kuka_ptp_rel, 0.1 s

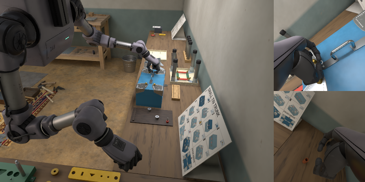R joints -12 4 129 -1 -77 7, 403 -292 1043, 5 0 -100, 100 -9 5, 7, tips 15 31 108, 22 62 109, 5 43 74, -11 40 66, -27 38 59. L joints -7 50 85 55 -43 -8, 439 574 961, 0 0 -100, -100 3 0, 0, tips 15 -41 108, 22 -61 109, 5 -44 68, -12 -41 60, -27 -39 54. Torso joints 637. Base. Camera 494 -697 1623, -12 83 -55, 99 14 0

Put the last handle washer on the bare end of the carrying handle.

L: PTP_REL {A1 0.35, A2 -0.49, A3 -0.38, A4 -0.24, A5 -0.09, A6 -0.36}
L: GRIP(0.4)
